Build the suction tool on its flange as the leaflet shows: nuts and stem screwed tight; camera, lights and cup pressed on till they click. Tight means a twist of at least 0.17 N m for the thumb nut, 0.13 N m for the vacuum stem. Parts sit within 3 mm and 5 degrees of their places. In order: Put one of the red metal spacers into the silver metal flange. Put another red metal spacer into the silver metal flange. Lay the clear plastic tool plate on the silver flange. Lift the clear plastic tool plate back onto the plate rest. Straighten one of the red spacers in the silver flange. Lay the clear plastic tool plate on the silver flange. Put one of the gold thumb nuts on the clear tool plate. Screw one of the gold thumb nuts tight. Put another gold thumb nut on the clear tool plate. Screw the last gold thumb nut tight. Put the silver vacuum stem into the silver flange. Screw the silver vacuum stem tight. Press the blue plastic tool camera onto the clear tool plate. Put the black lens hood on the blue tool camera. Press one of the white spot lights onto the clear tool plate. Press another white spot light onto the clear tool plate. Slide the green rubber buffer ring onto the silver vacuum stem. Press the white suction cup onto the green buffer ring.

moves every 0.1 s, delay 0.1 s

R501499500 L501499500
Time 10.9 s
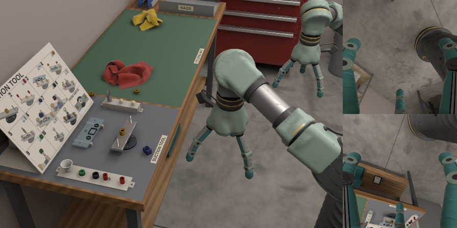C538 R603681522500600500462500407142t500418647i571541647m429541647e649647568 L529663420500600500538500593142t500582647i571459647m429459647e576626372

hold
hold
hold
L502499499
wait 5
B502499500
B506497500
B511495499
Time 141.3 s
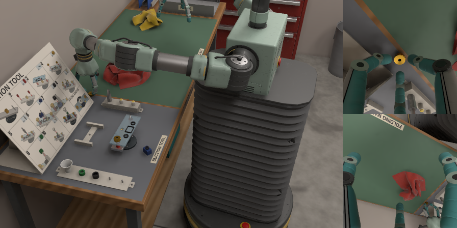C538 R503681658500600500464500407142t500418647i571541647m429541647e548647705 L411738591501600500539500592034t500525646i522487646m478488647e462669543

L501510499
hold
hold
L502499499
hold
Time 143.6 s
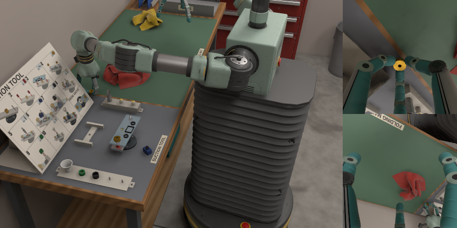C538 R503681658500600500464500407142t500418647i571541647m429541647e548647705 L413737592501600500529500596020t500518646i516491646m485491646e462667541

L547469511500455500500t500494498i492504496m508504496
L553470509500449500500i491505496
L553471503500445500500t500492497i490506495m510506495
L550472496500443500500
L543473486500442499500
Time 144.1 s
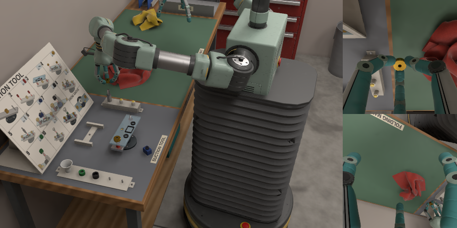C538 R503681658500600500464500407142t500418647i571541647m429541647e548647705 L432726595499600500467500594019t500518646i515492646m485491646e462659533

L535473477500442499500
L527475469500442499500
L519476462500441500500
L514478457500441500500
L509479454500441500500
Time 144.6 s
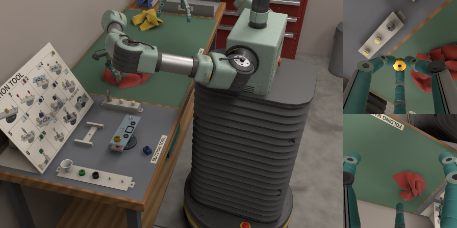C538 R503681658500600500464500407142t500418647i571541647m429541647e548647705 L444716585499600500408499538019t500518646i515492646m485492646e464654518

L506480452500442499500
L505481452500442499500
L504482452500442499500
L505483452500442500500
L507484453500442500500
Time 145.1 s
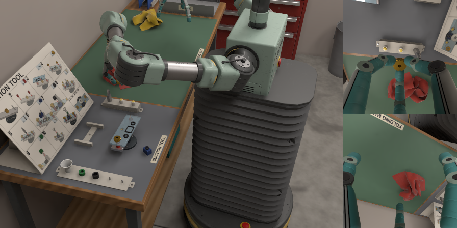C538 R503681658500600500464500407142t500418647i571541647m429541647e548647705 L447707563500600500414500449019t500518646i515492646m485492646e470653496

L510486454499442500500
L513489456499442500500
L516493458499442500500
L519499460500442500500
L522507462500442500500
